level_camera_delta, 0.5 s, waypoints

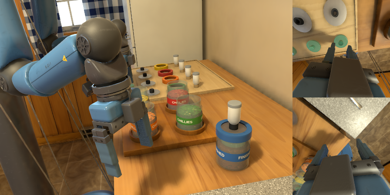R -60 285 393, 12 99 -8, -57 0 -82, 94. L -112 336 965, 7 100 -2, -23 0 -97, 39. Base. Camera 410, -4 39 92, 99 10 0

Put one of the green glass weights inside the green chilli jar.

R500500500 L501538500500500500500 B500500500
